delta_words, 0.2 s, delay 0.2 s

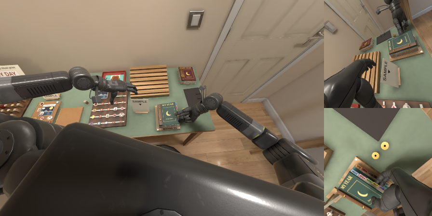R 94 594 267, -93 37 -7, 37 93 4, 33, tips 15 26 124, 23 74 125, 6 74 126, -10 42 60, -22 40 54. L -206 504 330, 1 100 0, -87 1 -49, 96, tips 15 23 116, 22 -117 117, 4 -117 119, -13 -118 115, -28 -113 96. Base. Head 17 62. Camera 669, 0 88 47, 100 0 0

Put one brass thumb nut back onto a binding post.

R right 7 down 15 tipright 5 close 1t500499500i500496500m500500500r500498504l501499505 L right 0t500500500i500500500m500499499r500500500l500499499 B500500500
